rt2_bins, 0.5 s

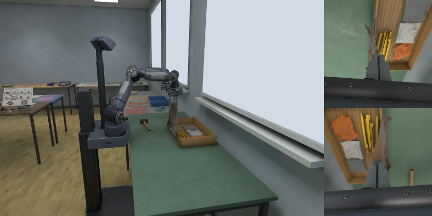R 539 -138 344, 15 22 -96, -99 -1 -15, 2. L 537 92 344, 14 -21 -97, 99 1 15, 2. Base. Camera 144 -1588 688, 19 95 -25, 98 -19 0

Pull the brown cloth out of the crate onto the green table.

0 128 128 128 128 128 128 255 128 128 128 128 128 128 251 128 128 128
